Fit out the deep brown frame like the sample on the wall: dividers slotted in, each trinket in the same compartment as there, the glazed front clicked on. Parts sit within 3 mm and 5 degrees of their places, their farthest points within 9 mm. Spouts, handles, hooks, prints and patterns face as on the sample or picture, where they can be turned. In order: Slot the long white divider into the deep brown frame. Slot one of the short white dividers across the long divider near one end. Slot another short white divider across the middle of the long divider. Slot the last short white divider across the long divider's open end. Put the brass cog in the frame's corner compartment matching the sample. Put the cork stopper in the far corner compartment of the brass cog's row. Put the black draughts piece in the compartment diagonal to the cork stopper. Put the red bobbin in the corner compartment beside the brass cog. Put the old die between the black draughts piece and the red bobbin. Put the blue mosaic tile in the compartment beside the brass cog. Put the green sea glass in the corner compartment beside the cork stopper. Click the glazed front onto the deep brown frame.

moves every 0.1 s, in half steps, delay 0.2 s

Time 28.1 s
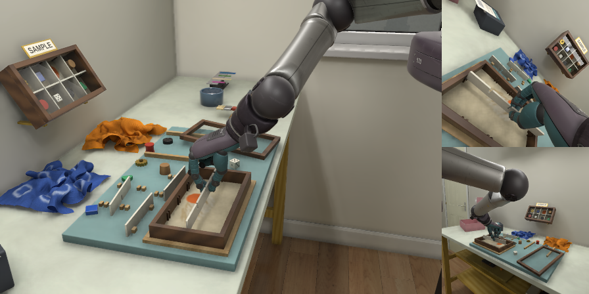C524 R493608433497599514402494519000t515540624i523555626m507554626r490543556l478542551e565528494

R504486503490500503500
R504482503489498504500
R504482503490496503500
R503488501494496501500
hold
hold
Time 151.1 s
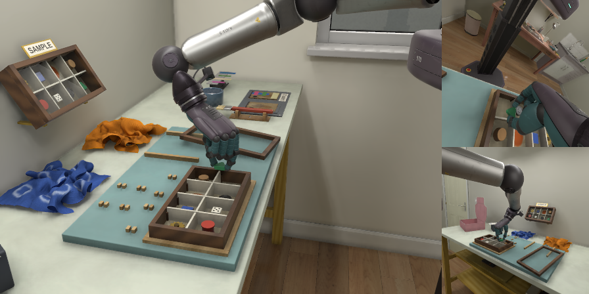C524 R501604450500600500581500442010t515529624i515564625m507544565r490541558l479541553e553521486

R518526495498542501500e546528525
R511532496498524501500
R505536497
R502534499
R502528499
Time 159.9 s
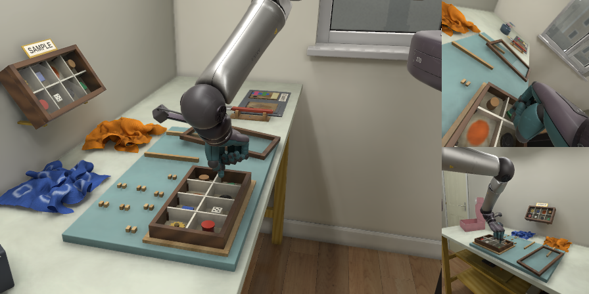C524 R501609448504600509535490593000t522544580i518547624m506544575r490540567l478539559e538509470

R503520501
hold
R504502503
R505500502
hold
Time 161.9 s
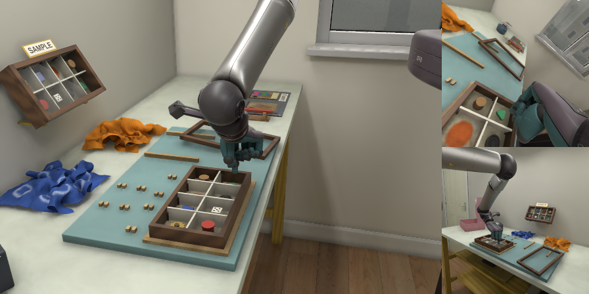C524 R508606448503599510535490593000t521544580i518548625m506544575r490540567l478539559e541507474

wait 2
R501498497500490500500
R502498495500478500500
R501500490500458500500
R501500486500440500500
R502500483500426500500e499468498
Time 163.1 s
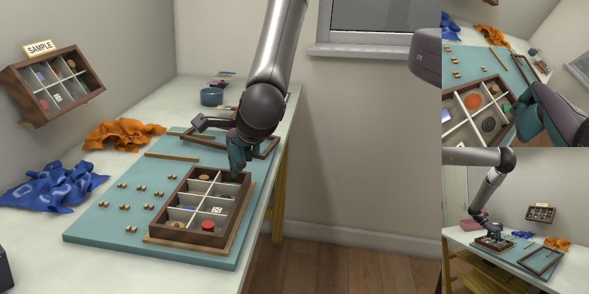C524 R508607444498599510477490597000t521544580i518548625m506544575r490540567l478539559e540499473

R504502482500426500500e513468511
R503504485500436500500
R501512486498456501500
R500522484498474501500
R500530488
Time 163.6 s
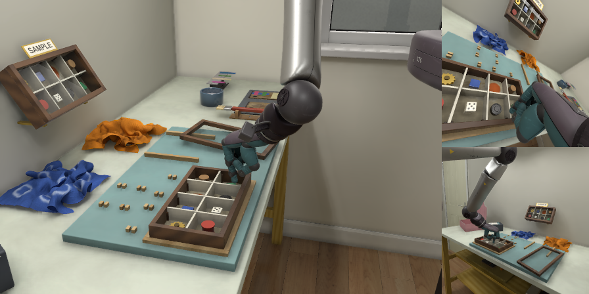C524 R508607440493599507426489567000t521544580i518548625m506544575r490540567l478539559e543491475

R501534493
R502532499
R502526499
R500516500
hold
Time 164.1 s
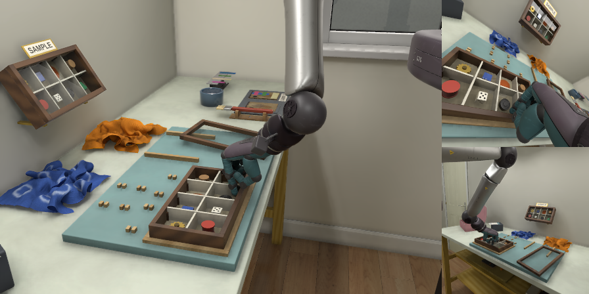C524 R508614437492599506419490558000t521544580i518548625m506544575r490540567l478539559e541496474

R500502500t501500500
R499502498
hold
R497500499
hold
R500500500
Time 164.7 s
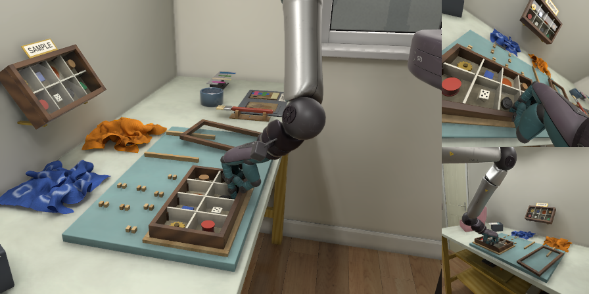C524 R508616437492599505419490558000t521544580i518548625m506544575r490540567l478539559e541497474

R503494501e504498507
R503486501t501501500
R503468501
R500454500t499500500
R486452499t499500500
R472462499
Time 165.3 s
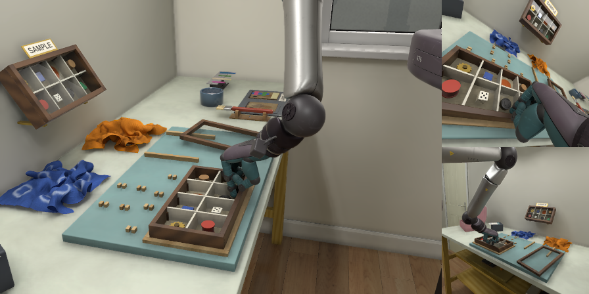C524 R507614437491599506419490558000t522544580i518548625m506544575r490540567l478539559e542496474

R474478498
hold
R497496499
hold
R503498501
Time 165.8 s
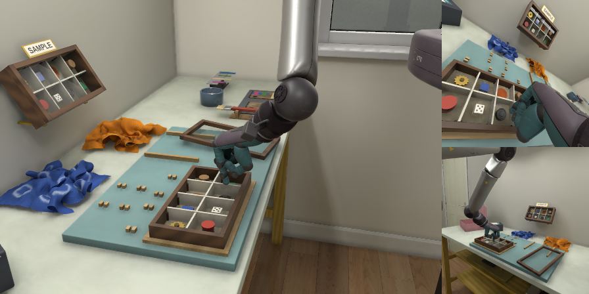C524 R503607437492599506419490558000t521544580i518548625m506544575r490540567l478539559e542489474

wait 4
R503500501
hold
hold
R501490502e505496504
R502482499e506490503
R502476499e508482507
R502480499
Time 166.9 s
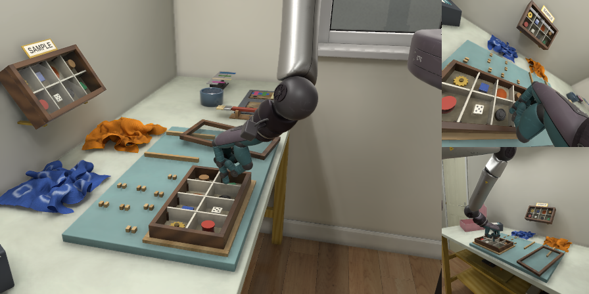C524 R503606437491599506419490558000t521544580i518548625m506544575r490540567l478539559e542488474

R503486501
hold
hold
hold
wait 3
Rt500500502i499503501
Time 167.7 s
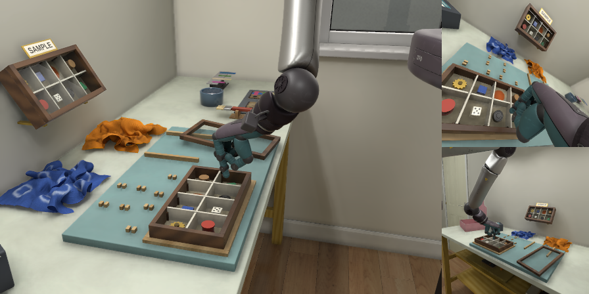C524 R503603437491599506419490558000t521544580i518548625m506544575r490540567l478539559e544485475

Rt499498518i499517504m499500511
Rt497481538i501538504m499511532
Rt496458539i505544500m499541546
Rt496449522i506537496m501554536l501500500
Rt498464506i505523496m501544515
Rt499483499m501526502
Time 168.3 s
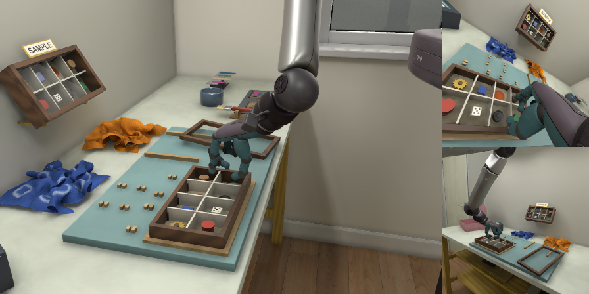C524 R503603437491599506419490558048t517516623i520589628m505569619r490540567l478539559e544486475

Rt499494498
hold
hold
R500494509501506502500t500514501i500485501m500490499
R500488521501514502500t500518502i500483502m500488500
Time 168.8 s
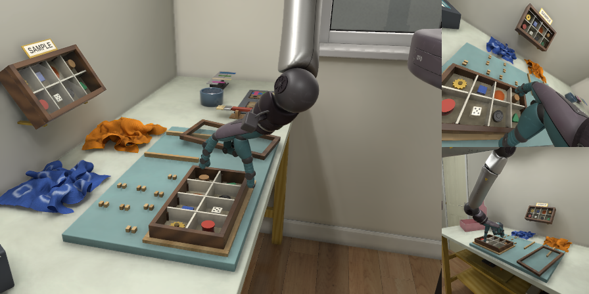C524 R503603437491599506419490558096t515489623i523606624m506606626r490540567l479539560e544486475

R500478541502526503500t500516501i500486501m500489500
R499472560504540507500t500513500i500488500m500488500
R499470581505552509500t500512500i500489500m500488500e519492517
R498472595508560510500t500512500i500489500m500488500e519496522
R498478604509564509500t500510500i500488500m500488500e516502521
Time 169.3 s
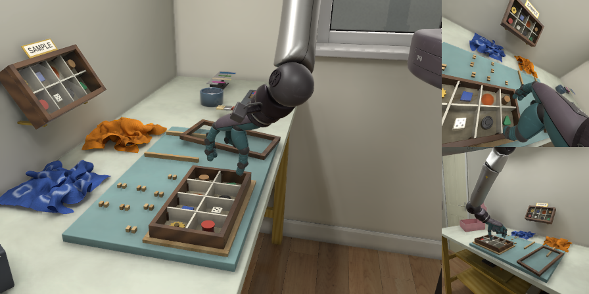C524 R503599445490599509431487571061t515510624i523583626m506588625r490540567l479539560e545484476

R498482607509566509500t500509500i500487500m500488500e511508516
R498490607510566506500t500509500i500494500m500487500e509514516
R498494607510564506500t500503500i500495500m500494500e509520516
R496500608512564505500t500503500m500495500e502530512
R497506605512564505500t500503499i500496499m500498499r500500499
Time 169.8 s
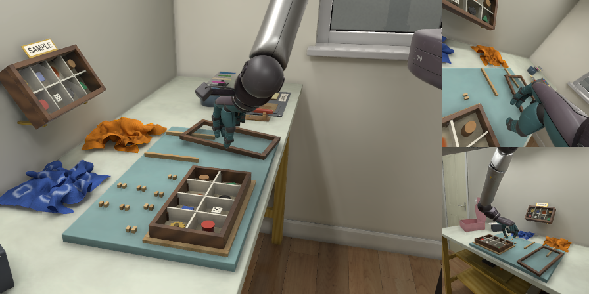C524 R502595469491598520474478594028t515526625i523568626m506569626r490540567l479539560e549484480

R496514603513564502500t501511497i500494498m500494498r500500497l500501498
R496524599512562500500t500501500i500501500m500499500r500500499l500501500
R495532585512558500500r500500501
R497538568510550501500i500503501
R499542547507536501500
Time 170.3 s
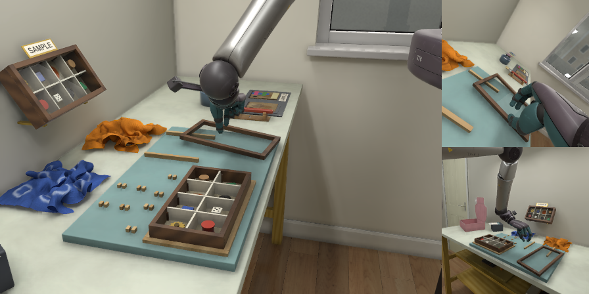C524 R500598493502595531522470593018t515531623i523564625m506564625r490540565l478539559e548492482

R501542527504522500500
R501534511
R501524502
R502512499
hold
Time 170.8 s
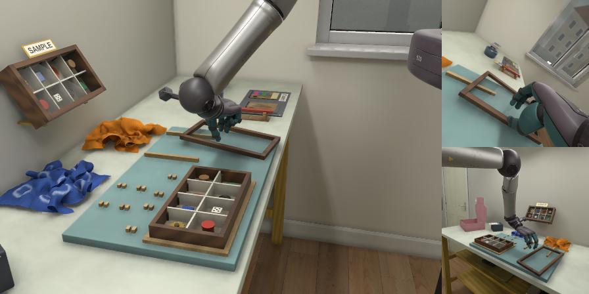C524 R500607501509594534541466585022t515528624i523565626m506565625r490540566l478540559e545505480

hold
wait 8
R502514499e500520500
R503528498
R503538498
R502532499
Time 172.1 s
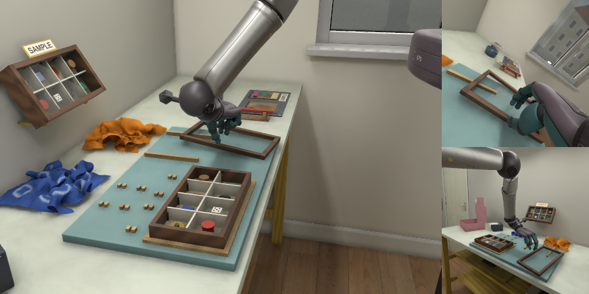C524 R500608501508594534541466585022t515528624i523565626m506565625r490540566l478540559e545507480

R502520499
hold
hold
hold
Rt500505500i500495500m500495500
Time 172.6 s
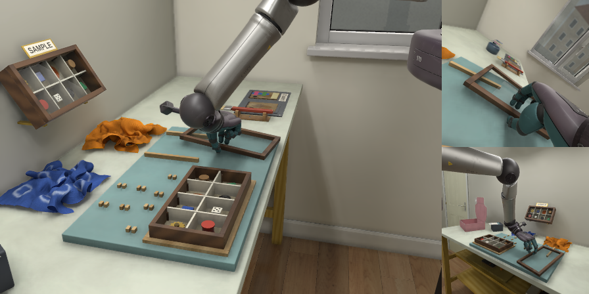C524 R500615501509594534541466585022t515528624i523565626m506565625r490540566l478540559e544512479

hold
Rt500505500i500494500m500495500
Rt500504500i500494500m500495500
Rt500502500i500494500m500495500
Rt500504499i500497499m500498499
Rt502515495i499494497m500495497r500500498l501500498
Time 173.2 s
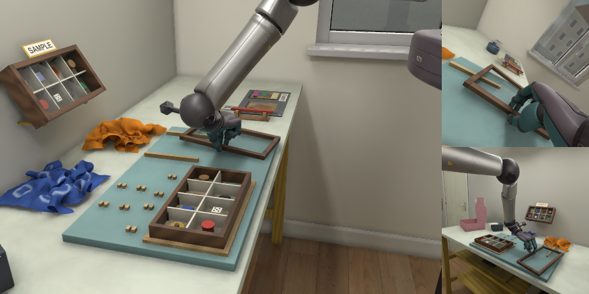C524 R500615501509594534541466585011t515533625i524559626m506559626r490540566l478540559e544512479

Rt503524490i498490495m499491494r500500497
R502488499t503526489i497488495m499489494r500500497l501500497
R502468499i497487495m499488494r500500497
R502442499t503523491i498486495r500500497l500500498
R502420499r500500497l500500498
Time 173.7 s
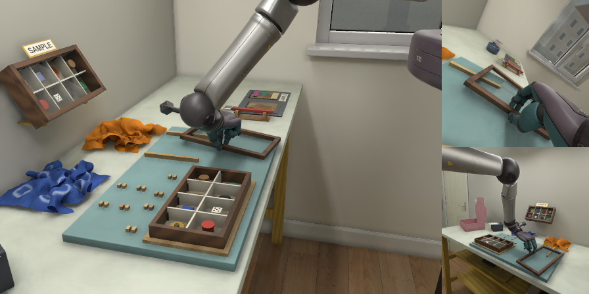C524 R500614501508594533541466585008t515536624i523559626m506559625r490540563l479540557e544512479

R505414484502488499500r500500497l500500498
R509418454502468499500
R514432419503446496500r500501497l500501498e512418500
R517450394503430496500
R518468380503422496500
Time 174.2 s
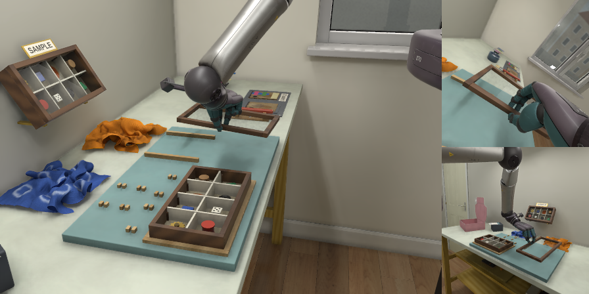C524 R500598497505594535531466589008t515535624i525558626m505558625r490540559l479540554e546498481

R519480375503420496500r500501499l500501498
R520486372503420498500e481466467
R518490373503420498500e480476463
R518496373502420499500r500501499e477486463
R519500375503422498500e473492460
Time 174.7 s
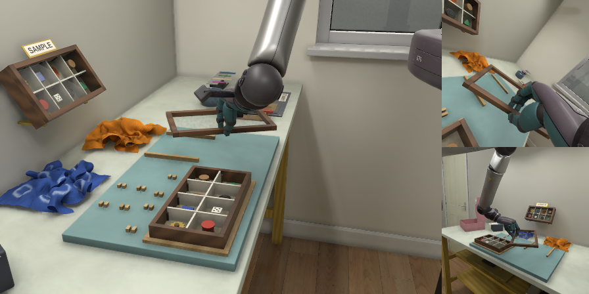C524 R504592470486593534475464590008t515535624i525558626m505558625r490541557l478541551e545484476

R519506375503422498500
R518512376503420498500
R517518383502422499500
R516524393503428501500e470520459
R514530414501440502500
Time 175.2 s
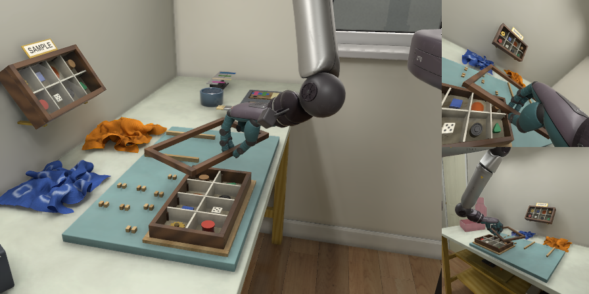C524 R507593442470593522427463557008t515535624i525558626m505558625r490542556l478542551e539483467

R511536437501454502500
R506536462501470502500
R504532482501484502500
R502522495500494500500t503524490i496486494r499501500
hold
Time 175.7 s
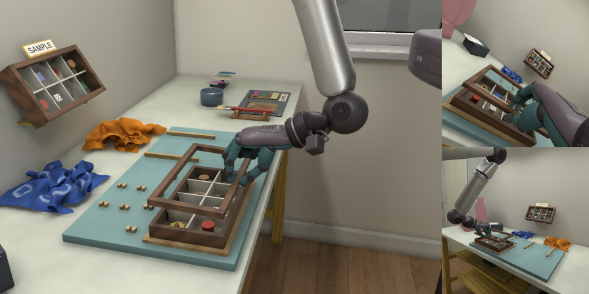C524 R509600425463592510411462525008t515535624i525558626m505558625r490542556l478542551e534489459

R501502502
hold
hold
R503498501
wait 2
R501506502499500498500
R499516503498498497500
R499522503498498497500
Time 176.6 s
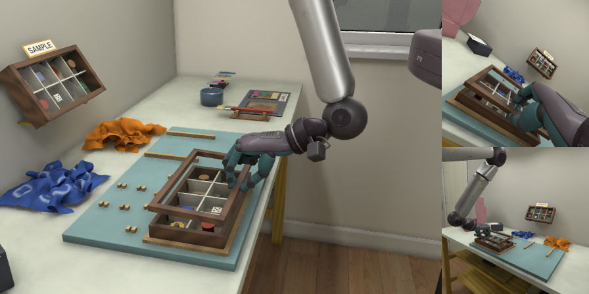C524 R509602425463593510411462524008t515535624i523558625m505558625r490543556l478542551e533491458

R498520501498498497500
R500516500
R500512500
R503510501
R503508501500500500500
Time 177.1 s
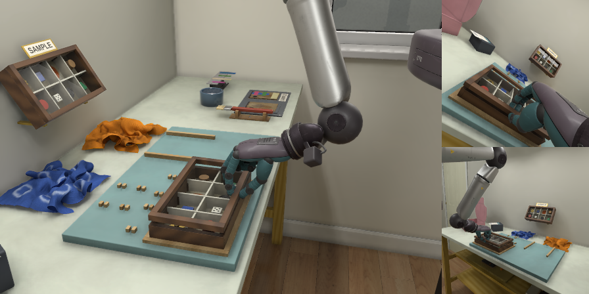C524 R508607425466594508409465524008t515535624i523558625m505558625r490543556l478542551e533493458

hold
hold
Rt499504498i500503500m500505500
Rt496484501i500505500m501505499
Rt495477502i500511502m501507501
